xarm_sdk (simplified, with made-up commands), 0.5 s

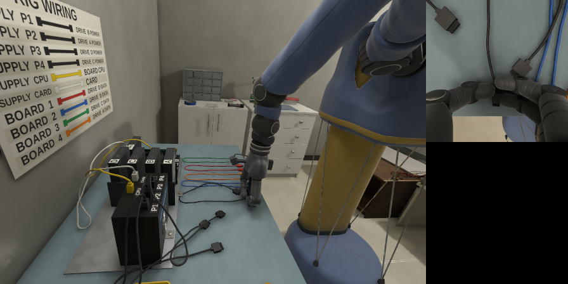R 293 -719 803, 5 -5 -100, -100 7 -6, 3, tips 0 -15 158, 15 6 158, -15 16 159. Base. Camera 787 -902 1231, -91 9 -41, 7 100 7
arm.set_servo_cartesian([292.9, -718.7, 802.7, -176.8, -2.8, -94.3])
arm.set_gripper_position(18)
arm.move_thumb(0.0, -15.0, 157.6)
arm.move_index(15.2, 5.8, 158.2)
arm.move_middle(-15.2, 15.7, 159.0)
base.move(0.0, 0.0, 0.0)

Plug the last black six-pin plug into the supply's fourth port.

arm.set_servo_cartesian([293.0, -718.7, 801.8, -176.7, -2.9, -94.3])
arm.set_gripper_position(111)
arm.move_thumb(0.0, -23.1, 158.2)
arm.move_index(15.2, 21.9, 159.6)
arm.move_middle(-15.2, 21.7, 159.7)
